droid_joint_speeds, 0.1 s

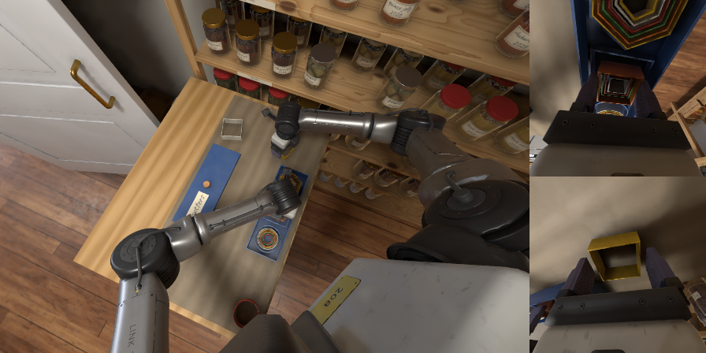R joints 20 49 -45 99 49 -81 26, 425 -334 49, 0 0 -100, 16 -99 0, 81. L joints 56 -9 -110 90 56 -78 44, 264 -158 61, 0 1 -100, -90 -43 0, 56. Torso joints 535. Base. Camera 199 -35 795, 23 -21 -95, -67 -74 0

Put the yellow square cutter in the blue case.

[0.00, 0.01, 0.00, 0.00, 0.00, 0.00, 0.00, 0.14, -0.06, -0.02, -0.03, -0.10, -0.04, 0.06, -0.04, 0.55, 0.000, 0.000, 0.000, 0.00]
